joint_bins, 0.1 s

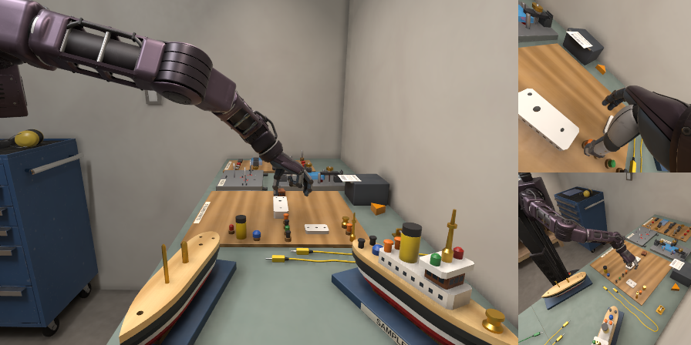R joints 68 55 -96 68 44 -52 91, 566 -438 94, 5 2 -100, 62 -78 1, 69, tips 13 -1 104, 20 80 105, 5 80 105, -8 34 56, -18 33 49. Torso joints 805. Base. Camera -110 -840 357, 77 58 -26, 60 -80 -1

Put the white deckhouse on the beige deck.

128 124 129 120 130 128 127 219 128 128 128 128 128 128 128 128 128 128 128 128 128 128 128 128 128 128 128
